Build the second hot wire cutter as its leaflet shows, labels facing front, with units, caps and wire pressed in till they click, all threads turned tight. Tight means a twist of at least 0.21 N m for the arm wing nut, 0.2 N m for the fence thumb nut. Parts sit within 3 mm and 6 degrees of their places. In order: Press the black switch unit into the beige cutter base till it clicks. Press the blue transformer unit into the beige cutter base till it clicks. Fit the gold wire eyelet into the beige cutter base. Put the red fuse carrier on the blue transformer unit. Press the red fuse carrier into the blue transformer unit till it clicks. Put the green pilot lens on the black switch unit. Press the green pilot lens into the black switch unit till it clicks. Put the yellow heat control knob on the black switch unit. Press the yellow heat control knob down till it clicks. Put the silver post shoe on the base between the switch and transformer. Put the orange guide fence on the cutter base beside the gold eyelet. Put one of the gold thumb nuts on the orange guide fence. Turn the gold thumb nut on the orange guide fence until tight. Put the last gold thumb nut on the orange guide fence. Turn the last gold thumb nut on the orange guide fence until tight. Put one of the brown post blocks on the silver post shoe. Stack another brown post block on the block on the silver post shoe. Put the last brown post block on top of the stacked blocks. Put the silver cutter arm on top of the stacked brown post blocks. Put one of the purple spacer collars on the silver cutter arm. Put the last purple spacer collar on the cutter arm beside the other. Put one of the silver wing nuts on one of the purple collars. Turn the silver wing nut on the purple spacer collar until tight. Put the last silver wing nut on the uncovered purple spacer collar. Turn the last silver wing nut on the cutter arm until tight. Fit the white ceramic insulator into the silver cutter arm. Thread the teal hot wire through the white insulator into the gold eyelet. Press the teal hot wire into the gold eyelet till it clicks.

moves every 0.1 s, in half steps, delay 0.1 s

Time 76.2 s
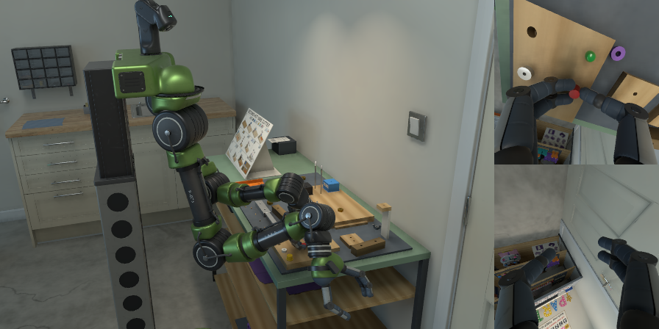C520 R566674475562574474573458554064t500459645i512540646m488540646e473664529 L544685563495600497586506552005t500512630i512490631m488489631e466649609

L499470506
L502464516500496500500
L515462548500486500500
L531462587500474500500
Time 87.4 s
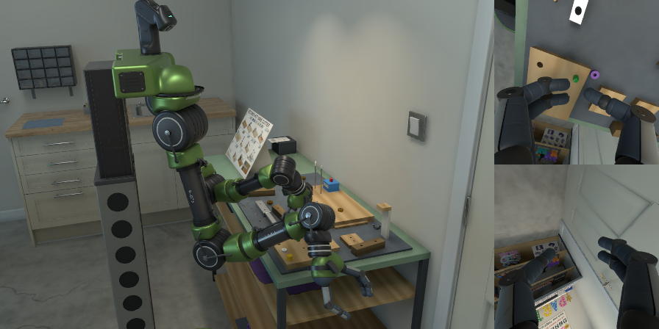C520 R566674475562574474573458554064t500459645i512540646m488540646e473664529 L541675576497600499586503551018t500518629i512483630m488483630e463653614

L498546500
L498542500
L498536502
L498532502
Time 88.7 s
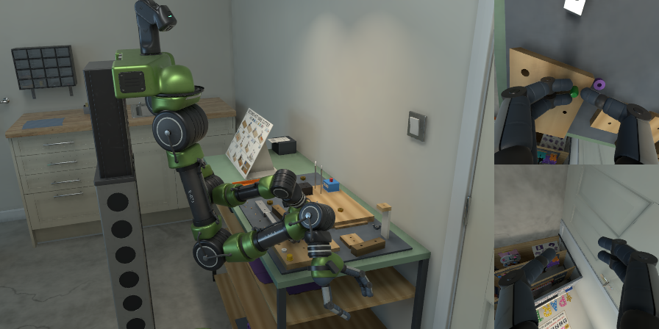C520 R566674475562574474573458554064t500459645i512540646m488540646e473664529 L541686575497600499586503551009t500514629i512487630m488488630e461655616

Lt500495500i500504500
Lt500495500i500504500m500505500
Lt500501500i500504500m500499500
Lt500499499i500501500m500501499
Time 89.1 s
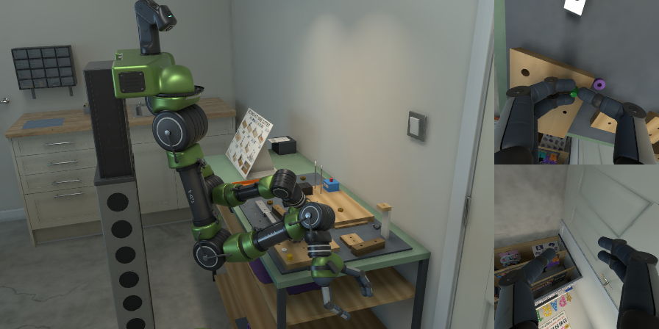C520 R566674475562574474573458554064t500459645i512540646m488540646e473664529 L541686575497600498586503551001t500510630i512490631m488491631e461655616

Lt500498498
Li500500499m500502499
hold
hold
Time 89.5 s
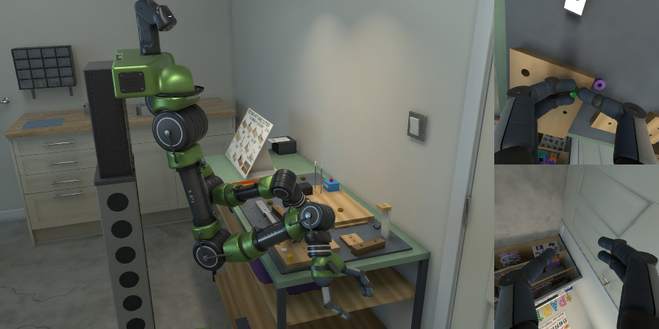C520 R566674475562574474573458554064t500459645i512540646m488540646e473664529 L541686575497600499586503551002t500510629i512491630m488491630e461655616

L498490502
L498482502
L498476502
L498474502
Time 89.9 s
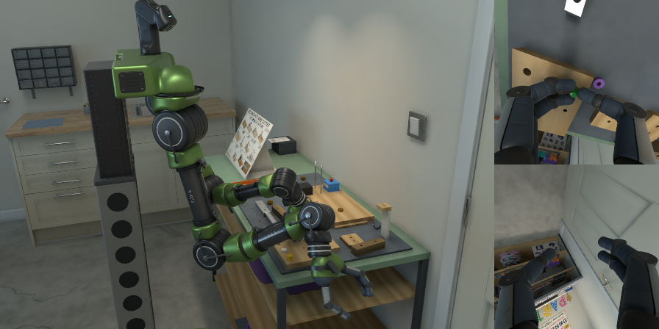C520 R566674475562574474573458554064t500459645i512540646m488540646e473664529 L541685576497600498586503551002t500509629i512490630m488491630e461655616

L499470504
L500466514498496500500
L507470551500488500500
L513476593500478500500
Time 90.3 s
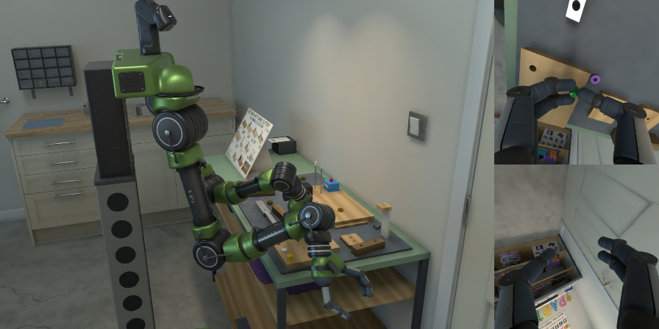C520 R566674475562574474573458554064t500459645i512540646m488540646e473664529 L541680577497600498585504552002t500509629i512490630m488491631e462654616

L520482622500472500500
L523484632500470500500
L523484632500470500500
L523486632500470500500
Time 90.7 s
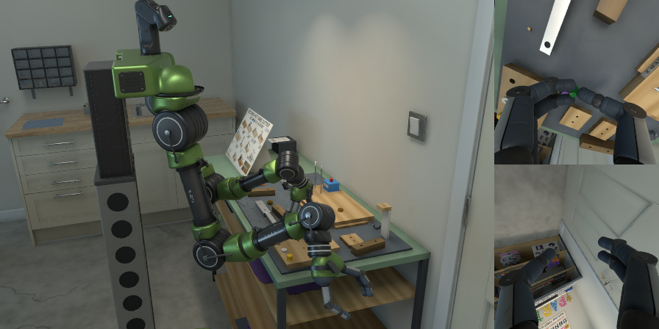C520 R566674475562574474573458554064t500459645i512540646m488540646e473664529 L545676597498600497576504565002t500509629i512490630m488491631e463656622

L521486632500470500500
L523486632502468500500
L523484632502468500500
L523484632502468500500
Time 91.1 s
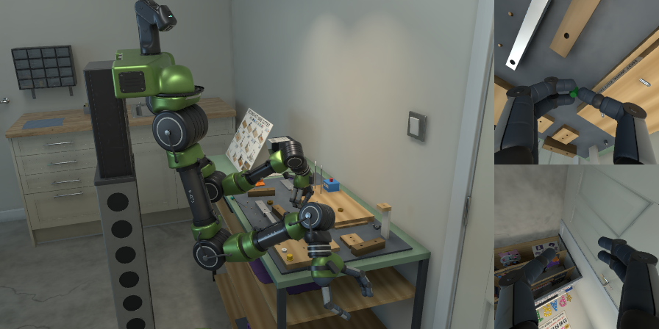C520 R566674475562574474573458554064t500459645i512540646m488540646e473664529 L550674620498600497562504578002t500509629i512490630m488491631e465656630

L521484632502470500500
L521486632502470500500
L521484632500470500500
L523484632500470500500
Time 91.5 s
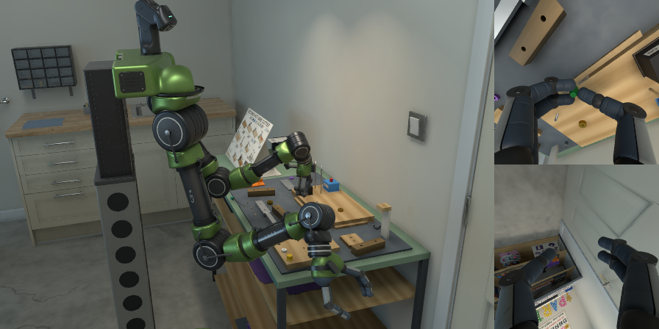C520 R566674475562574474573458554064t500459645i512540646m488540646e473664529 L554672643498600497547504588002t500509629i512490630m488491631e469655637

L523486632500470500500
L522486628502470500500
L517494603502476500500
L510500571502484500500
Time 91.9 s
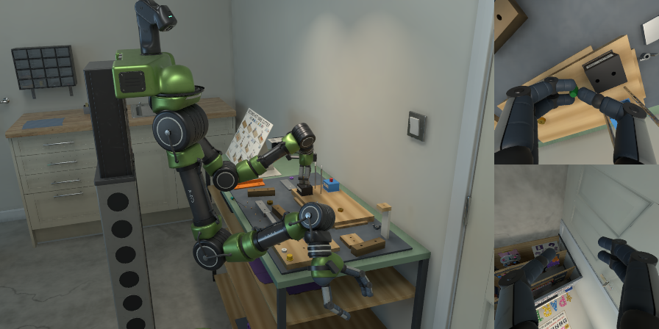C520 R566674475562574474573458554064t500459645i512540646m488540646e473664529 L558669665499600496530504595002t500509629i512490630m488491631e475651645

L503504538502492500500
L500502516
hold
hold
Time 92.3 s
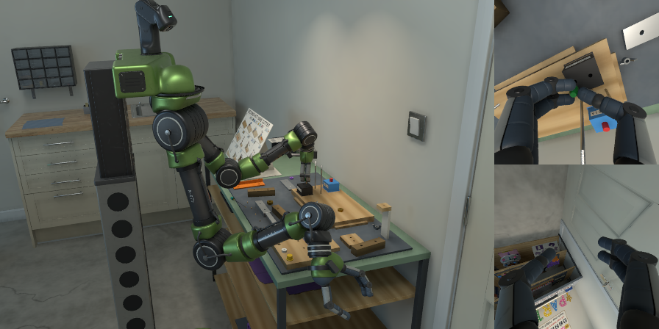C520 R566674475562574474573458554064t500459645i512540646m488540646e473664529 L559670672499600497525504597002t500509629i512490630m488491631e478650648

L498508500
L500514500498500502500
L500514500
hold
L498506500
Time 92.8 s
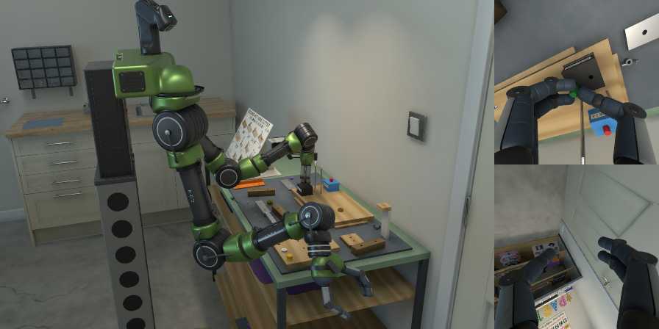C520 R566674475562574474573458554064t500459645i512540646m488540646e473664529 L560672672498600496525504597002t500509629i512490630m488491631e477650648

L498508500
L498512500
L498512500
hold
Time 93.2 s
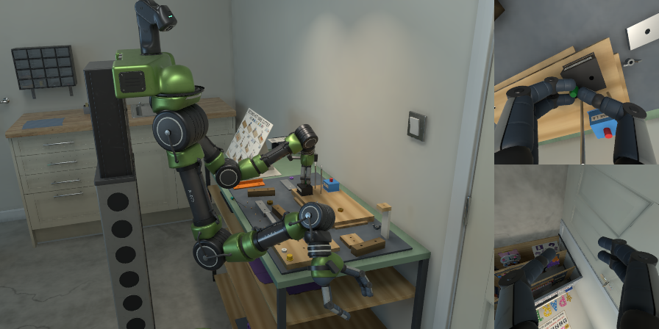C520 R566674475562574474573458554064t500459645i512540646m488540646e473664529 L560674672498600496525504597002t500509629i512490630m488491631e477650648

hold
hold
L498504502
L498508502
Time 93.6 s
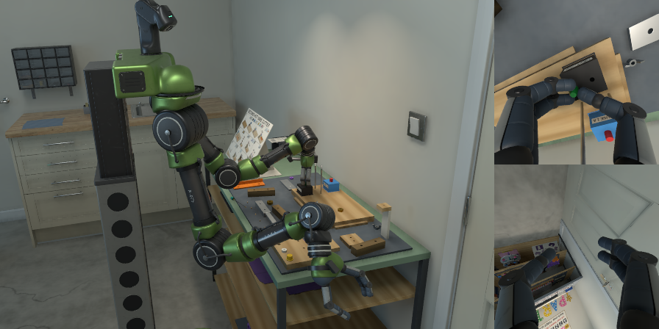C520 R566674475562574474573458554064t500459645i512540646m488540646e473664529 L560675672498600496525504597002t500509629i512490630m488491631e477650648

Lt500501500i500498500m500499500
Lt500507500i500493500m500493500
Lt500511500i500490500m500490500
Lt500510501i500491501m500490500
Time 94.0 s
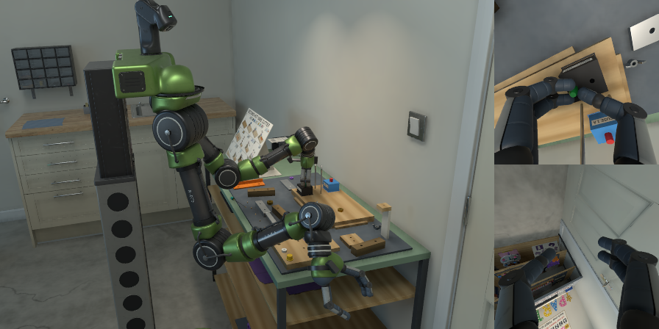C520 R566674475562574474573458554064t500459645i512540646m488540646e473664529 L560676672498600496525504597005t500511629i512489630m488490631e476650648

hold
Li500498500m500497500
Lt500501500
L496498501
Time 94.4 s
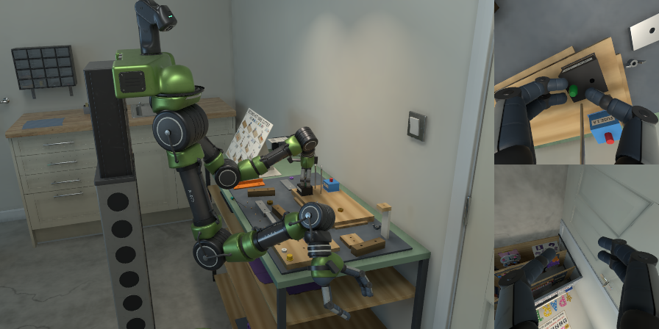C520 R566674475562574474573458554064t500459645i512540646m488540646e473664529 L560676672498600496525504597023t500520630i512480631m488480631e476650648

L496486501
L496474499
L495468491502500498500
L493474481504500497500
L490484471506500497500
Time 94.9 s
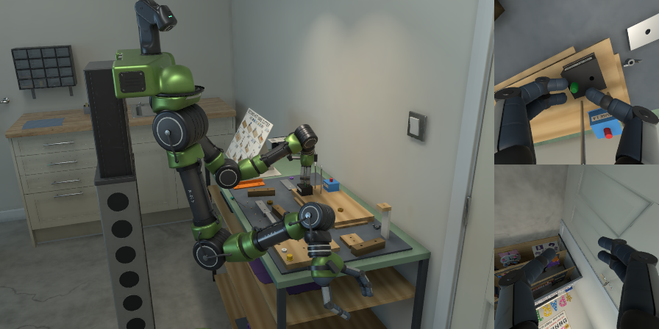C520 R566674475562574474573458554064t500459645i512540646m488540646e473664529 L560673672498600496525504597023t500521630i512480630m488480631e477650648

L489492467506500497500
L490500475504500497500
L492506487
L495514497
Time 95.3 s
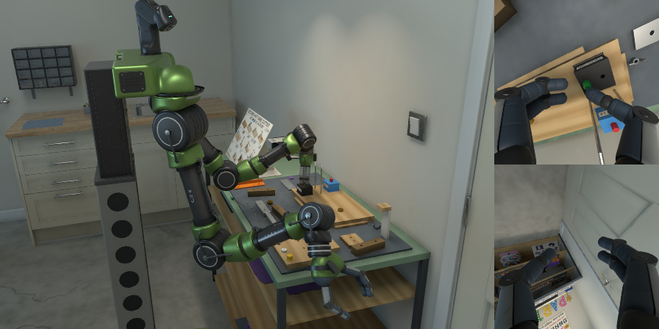C520 R566674475562574474573458554064t500459645i512540646m488540646e473664529 L558671667500600499525501597023t500521630i512480630m488480631e476651646

L498518500
L498520502
L498522500500500500500
L498524500t500503502
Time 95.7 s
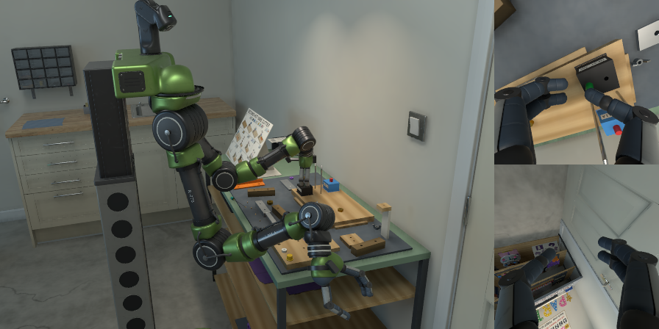C520 R566674475562574474573458554064t500459645i512540646m488540646e473664529 L558673666500600500524500597022t500519628i512480630m488480631e475652645

L498524500
Lt500506505
L496518503t500507505
Lt500508506
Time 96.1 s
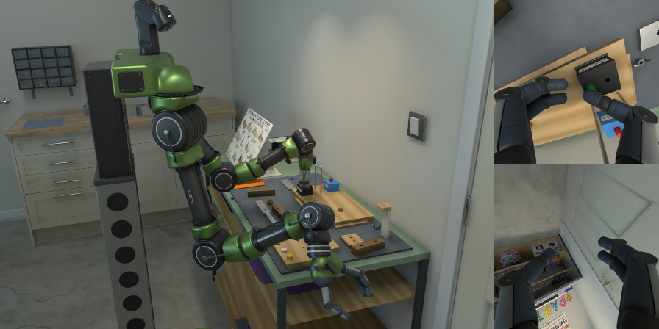C520 R566674475562574474573458554064t500459645i512540646m488540646e473664529 L558674666501600501524499597019t500517626i512480630m488480631e474652645

Lt500509507
Lt500510508
Lt500511508
Lt500512508
Ri500501500 Lt500512508
Rt500494502i500505502m500505502 Lt500513508
Rt500483503i500516503m500516503 Lt500514508
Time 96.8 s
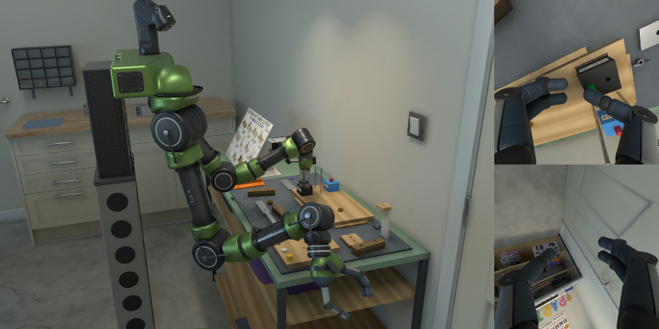C520 R565674475562574474573458554064t500459645i512540646m488540646e473664529 L558674666501600501524498597020t500518627i512480630m488480631e474652645

Rt500473502i500522502m500522502 Lt500514508
Rt500473499i500528498m500528498 Lt500515508
Lt500515509
Rt500490498m500513498 Lt500516509
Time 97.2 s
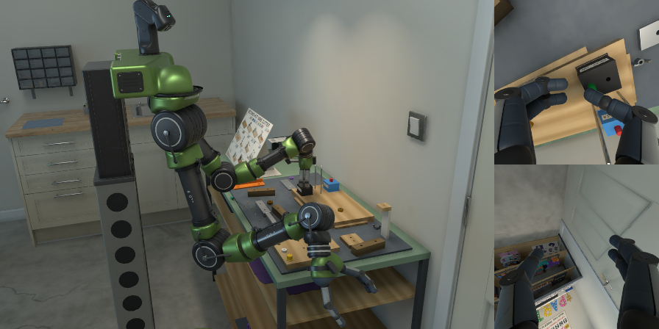C520 R565674475562574474573458554109t500435648i512561649m488561649e473664529 L558673666502600501524498597021t500518628i512480630m488480631e474652645

Ri500505499
Rm500502500 Lt500517508
R499498506498498500500t500504500i500495500m500495500 L499522506
R494498517497488505500t500512500i500488500m500488500 L499510506t500517508
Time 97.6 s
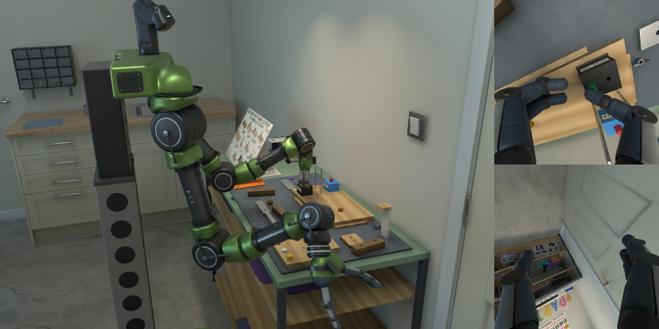C520 R565674475562574474573458554126t500425646i512574646m488574647e473664529 L558673665502600502525498597022t500519629i512480630m488480631e474652645

R486498532495476509500i500488500 L497496508t500518508
R475498552492458515500t500510499i500489499m500490499 L488472518496496501500
R465498568488444518500t500510499i500489499m500490499 L477452534498492498500
R458496577487436520500t500511500i500488500m500489500 L448452558497484494500t500513503
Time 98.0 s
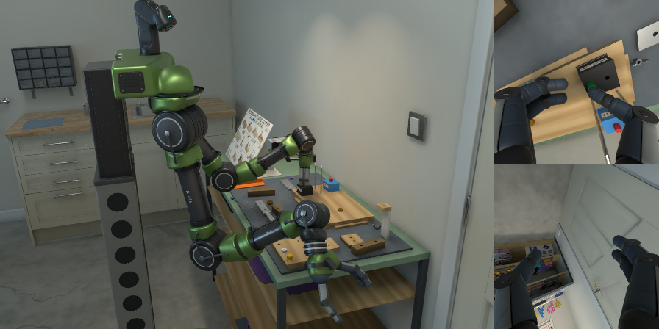C520 R563674481561577482565464567105t500438646i512559647m488560647e470665530 L557671666501600501523499597033t500530635i512480630m488480631e474652645

R455496579485432522500t500511500i500487500m500488500 L424462576499476490500t500492495
R454498577485432522500t500512500i500487496m500487499 L406478588498470488500t500486493
R457500579487430524500t500511496i500488492m500488495 L402484593500468488500
R459500579487432524500t500511492i500486485m500488489 L402488595500468488500t500493497
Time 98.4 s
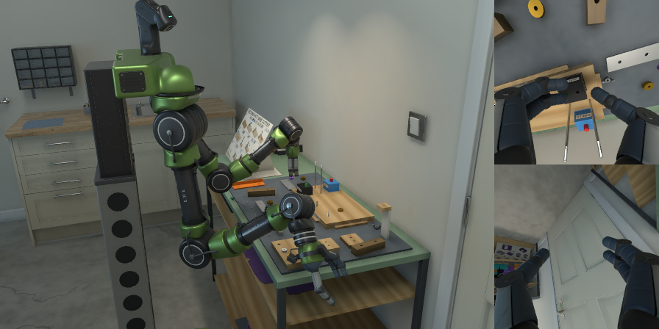C520 R556674495554584498537478590076t500451646i512543645m488546646e461666534 L545664680507600500509499600029t500526632i512480630m488480631e469655649

R461500580487432524500t500513485i500488487m500487485 L403488597500468488500
R461498580487432522500t500512487i500489492m500489489 L402488595500468488500
R461498580487430522500t500511491i500490497m500489494 L402488595500468488500
R459500581487430524500t500511496i500494499m500490498 L402488595500468488500
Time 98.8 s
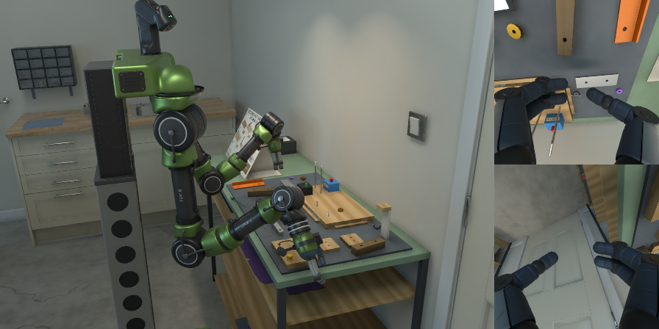C520 R549674509540591511499489599046t500467632i512529631m488530632e455666536 L528662696515599502490499599024t500522630i512480630m488480631e458659654

R459500581487432524500t500509499i500495500m500494499 L402488595500468488500
R461500580487432524500t500505500i500497500m500495500 L402488595502468488500
R461500582487432522500t500502499m500498499 L406488590502470488500
R461500582489432524500t500505497i500494498m500494498 L418490576501474490500
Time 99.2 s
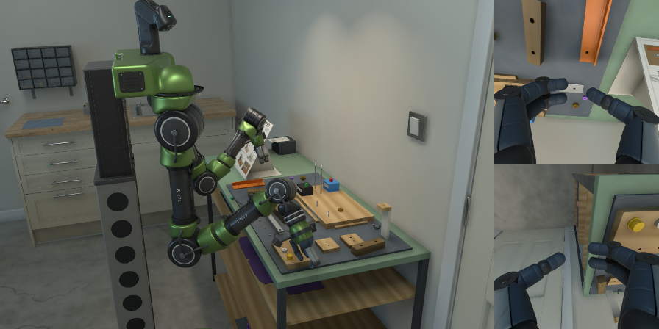C520 R541674524520597515460494591030t500476630i512523631m488523631e451666537 L512660713522597505471501596024t500522630i512480630m488480631e450661658

R461500582489432524500t500501500i500499500m500499500 L438492559501480492500
R461500582489432524500 L463494536501488496500
R463500580489434522500 L482496515502494498500
R467500567491442520500 L494498503
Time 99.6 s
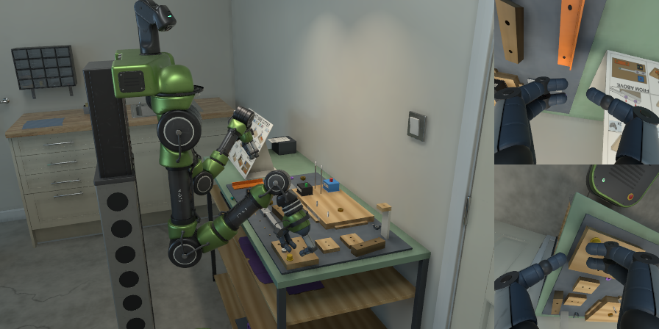C520 R534675538500599512427492568026t500478629i512521630m488521630e450666536 L502659723526596508461503592024t500522630i512480630m488480631e445662660

R473500550492456515500
R484500529495474509500
R492500513499488504500
hold
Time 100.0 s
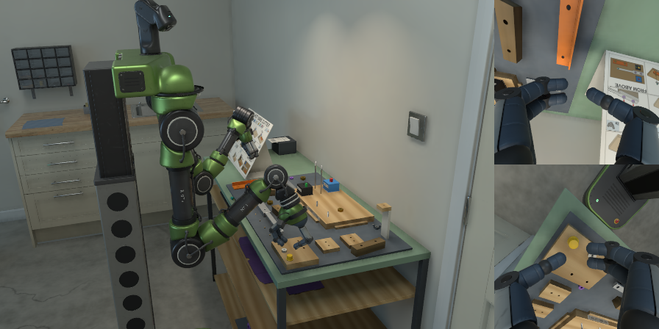C520 R530675547490599505414489549027t500477630i512521631m488521631e451666536 L502659723526596509460502592024t500522630i512480630m488480631e445662660

hold
hold
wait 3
R500500498 L499498496
hold
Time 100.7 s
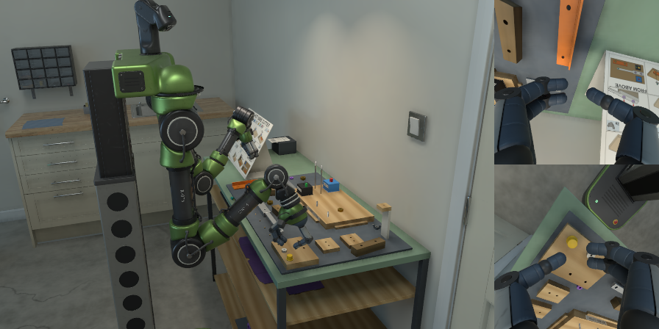C520 R530675547489599506413488548027t500477630i512521631m488521631e452666536 L502659723526596509460502592024t500522630i512480630m488480631e445662660

hold
R498500498
L498500500
hold
R497510496
R497528496
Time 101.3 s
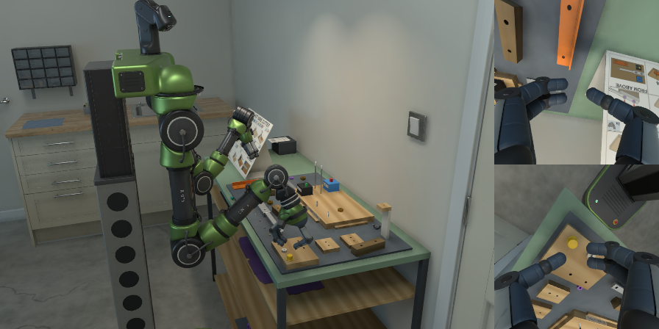C520 R530675547489599506413488548027t500477630i512521631m488521631e452666536 L502659723526596509460502592024t500522630i512480630m488480631e445662660

R499542494
R499544496
R499540496
R498536498
